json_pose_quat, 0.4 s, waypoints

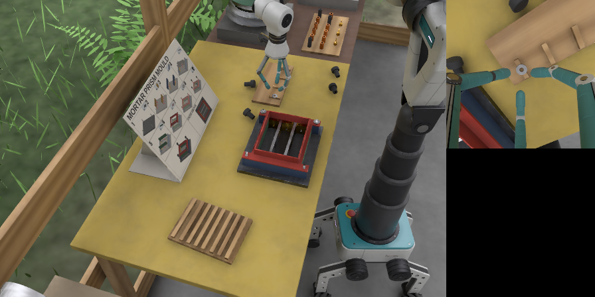R 427 -271 78, 0 0 -100, -98 -22 0, 36, tips 0 -24 199, 21 12 200, -21 12 199. Base. Camera 536 1020 1166, 5 -67 -74, -100 -3 -4
{"arm": {"position": [0.427, -0.271, 0.078], "rotation": [0.001, -0.780, 0.625, 0.002], "gripper": 0.036, "thumb": [0.000, -0.024, 0.199], "index": [0.021, 0.012, 0.200], "middle": [-0.021, 0.012, 0.199]}, "base": [0.000, 0.000, 0.000]}

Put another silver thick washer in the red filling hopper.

{"arm": {"position": [0.426, -0.272, 0.069], "rotation": [0.002, -0.781, 0.624, 0.001], "index": [0.022, 0.012, 0.200]}}
